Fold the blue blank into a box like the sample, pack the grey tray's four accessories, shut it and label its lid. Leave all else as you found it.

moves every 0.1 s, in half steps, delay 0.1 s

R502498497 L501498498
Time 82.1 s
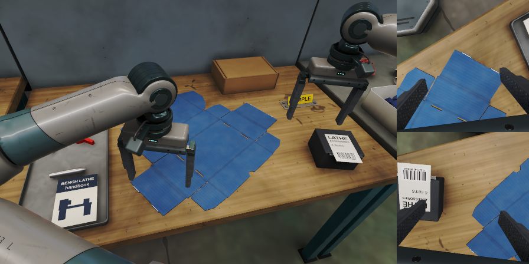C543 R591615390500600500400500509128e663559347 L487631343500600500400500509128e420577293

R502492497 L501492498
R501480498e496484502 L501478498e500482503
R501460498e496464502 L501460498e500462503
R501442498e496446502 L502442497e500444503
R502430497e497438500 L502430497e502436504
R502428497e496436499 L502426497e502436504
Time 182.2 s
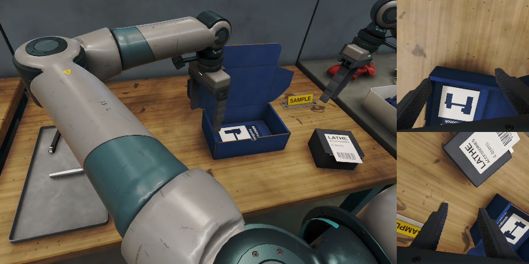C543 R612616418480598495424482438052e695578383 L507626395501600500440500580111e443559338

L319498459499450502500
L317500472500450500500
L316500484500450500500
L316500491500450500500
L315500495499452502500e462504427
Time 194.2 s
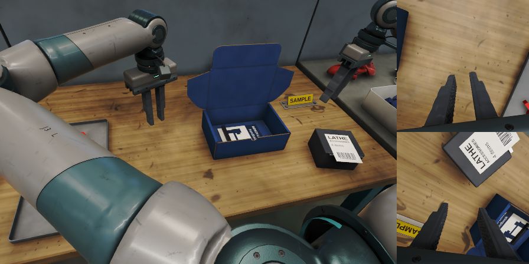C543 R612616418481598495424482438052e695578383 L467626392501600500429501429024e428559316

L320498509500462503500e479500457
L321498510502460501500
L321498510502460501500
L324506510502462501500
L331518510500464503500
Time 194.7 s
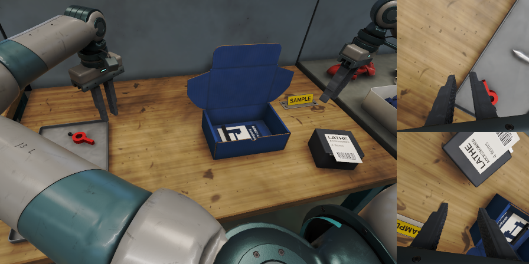C543 R612616418481598496424482438052e695578383 L436626395501600500448501415024e424560310

L355536508500468503500
L394556506500476503500e509524524
L435570504500484503500e510528520
L469568502e507526518
L489554502
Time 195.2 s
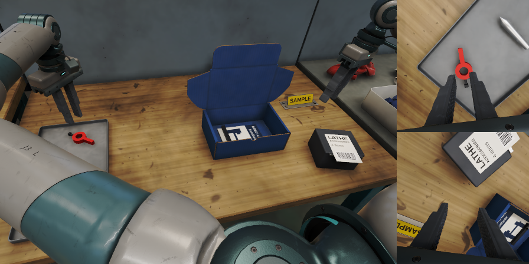C543 R611616418481598496424482438052e695578383 L412635396501600500464500407024e425564312

L497532500
hold
hold
hold
hold
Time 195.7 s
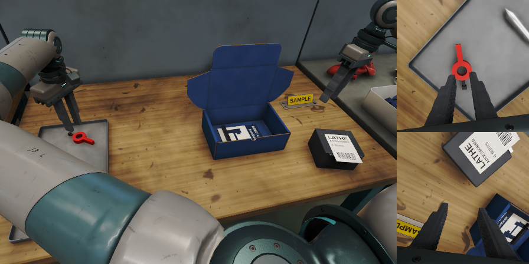C543 R612616418481598495424482438052e695578383 L411641397500600500465500406024e425566312

hold
hold
L504496498
L506496499
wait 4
L502498497500500500540
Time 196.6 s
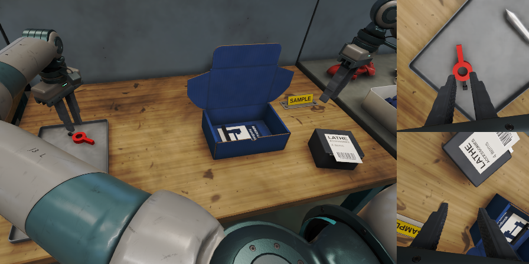C543 R612616418481598495424482438052e695578383 L412640397500600500465500406024e425566312

L502498497500500500540
L502498497500500500534
hold
L501506498
L503526500
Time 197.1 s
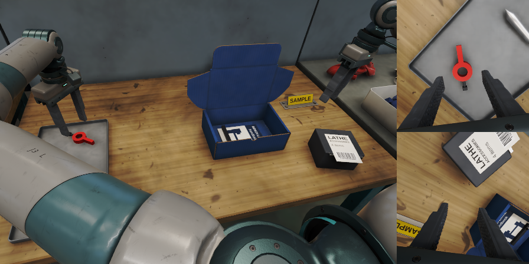C543 R612616418481598495424482438052e695578383 L412641397500600500465500406067e425566312

L502548501
L502562501
L501564498
L501552498
L501538498
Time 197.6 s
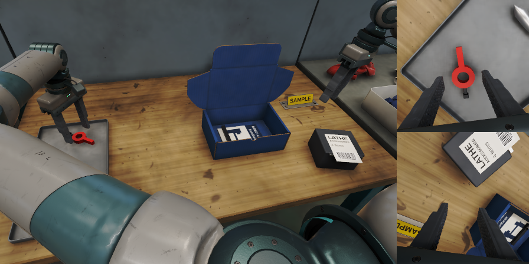C543 R612616418481598495424482438052e695578383 L412652397500600500465500406067e426571313

L501520498
hold
hold
hold
hold
L501496498500500500463
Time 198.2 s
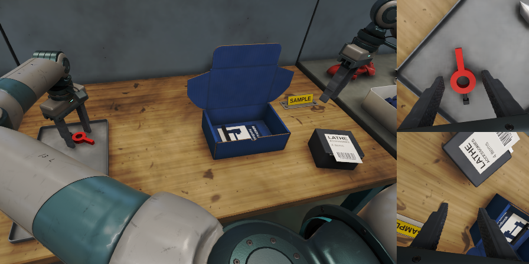C543 R612616418481598495424482438052e695578383 L412654397500600500465500406067e426573313

hold
hold
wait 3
L501484498
L501458498
L504420498e498462499
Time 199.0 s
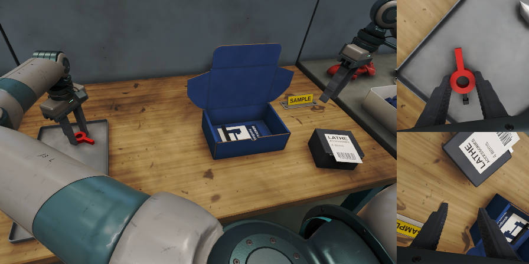C543 R611616418481598495424482438052e695578383 L412653397500600500465500406040e426572313

L507380498500502500500e497446498
L528358496499506502500e498436499
L566360494500512500500
L609386491500520500500
L644428487500526500500
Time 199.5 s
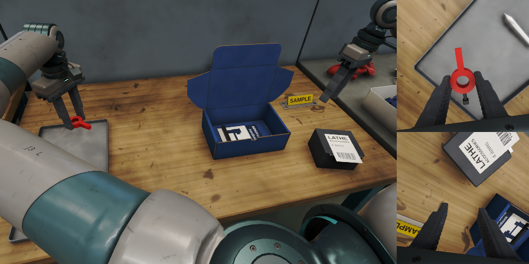C543 R612615418481598495424482438052e695578383 L417632397500600501461500408040e424562311

L665462485498530499500e504484505
L676484483498532499500e508490516
L682494482498534499500e515492531
L685496482498534499500e521496543
L687500481498534499500e526496552
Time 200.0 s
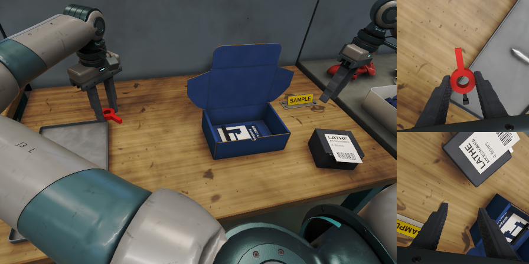C543 R612616418481598495424482438052e695578383 L451625394499600501442500419040e425559312

L686500483498534499500
L685500485500534497500
L686500490500534497500
L684500499500534497500e563496596
L685500512498534499500e580496611
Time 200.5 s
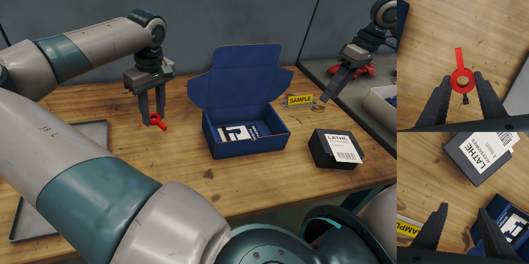C543 R612616418481598495424482438052e695578383 L486625392499600500425500434040e433558325

L683500525498534499500e592492615
L681500534500534500500
L678500542501534498500
L676498545501534498500
L674498546501532498500
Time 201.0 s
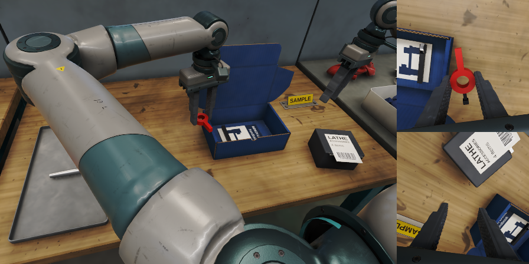C543 R612616419481598495424482438052e695578383 L517626397499600500413499450040e453557348

L674498546501532498500e639502598
L672508547501532498500e644504588
L664526546501532498500
L639556540501528498500
L595590530
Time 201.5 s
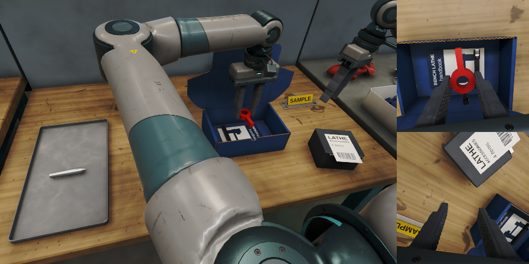C543 R612616419481598495424482438052e695578383 L553629408500600499404499472040e480559364

L552610521503510500500
L519610511
L504594505e516558505
L498572499e510540503
L500548497
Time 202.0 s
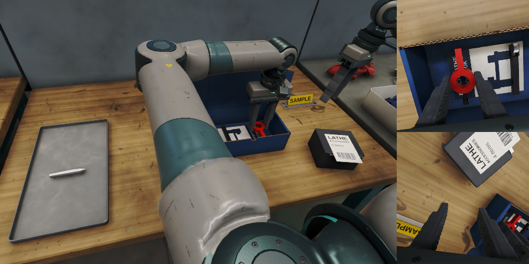C543 R612616419481598495424482438052e695578383 L560647410500600500403500476040e487571367

L497526498500500500500
hold
hold
hold
hold
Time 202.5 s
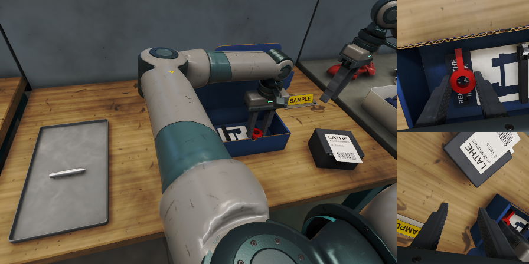C543 R612616419480598495424482438052e695578383 L560652410500600500403500476040e488572367

hold
hold
hold
L495498496
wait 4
L500498497500500500513
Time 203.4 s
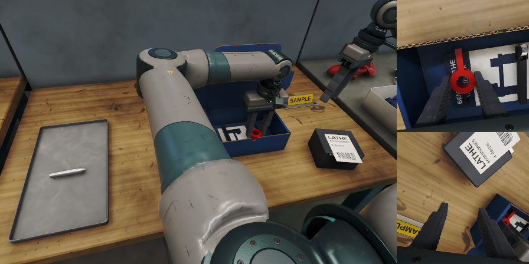C543 R612616419480598495424482438052e695578383 L559652410500600500403500476040e487572367

hold
hold
hold
L498494499
L498470499
L497438498
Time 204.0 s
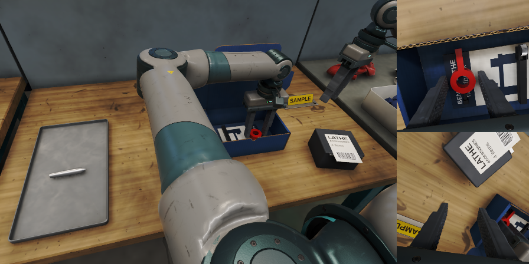C543 R612616419480598495424482438052e695578383 L559650410500600500403500476053e487572367

L489394495500498500500
L473362490500492500500
L433368476500480500500e436426473
L390394461500466500500e400438454
L352434448500454500500e371458432
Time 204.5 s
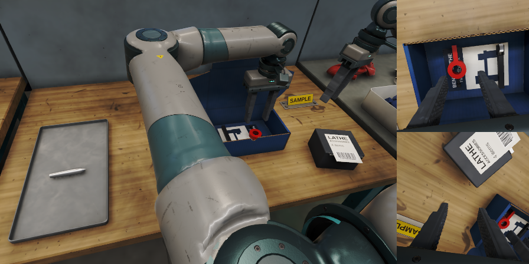C543 R612616419480598495424482438052e695578383 L552630408500600501405500468053e479560364

L331464443500446500500e354480415
L322486438500444500500e355492403
L320492437498442499500
L319496436498442499500
L319496436498442499500
